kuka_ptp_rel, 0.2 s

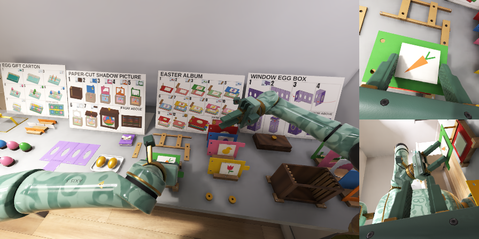R joints 41 69 -31 86 -58 103 -40, 454 -311 202, -5 99 -12, 14 -12 -98, 24. L joints 86 10 -96 120 59 -100 -66, 441 -85 99, 61 -35 -71, -50 -87 1, 65. Torso joints 261. Base. Head -22 39. Camera 178 -33 507, 72 -29 -63, -38 -93 0

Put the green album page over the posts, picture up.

R: PTP_REL {A1 0.01, A2 -0.01, A3 -0.01, A4 -0.05, A5 -0.02, A6 0.05, A7 -0.04}
L: PTP_REL {A1 -0.28, A2 0.99, A3 -0.29, A4 -0.07, A5 -0.99, A6 1.26, A7 -0.95}
L: GRIP(54.8)
